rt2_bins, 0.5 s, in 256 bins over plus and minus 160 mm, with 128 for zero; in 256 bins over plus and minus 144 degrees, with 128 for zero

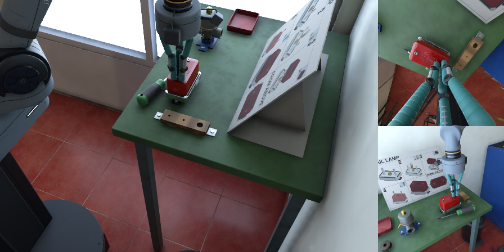R 394 372 88, -1 0 -100, 94 -33 -1, 8. Camera 660 -262 706, -22 60 -77, 93 36 1

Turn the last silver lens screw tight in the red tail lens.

0 128 128 130 128 128 128 219
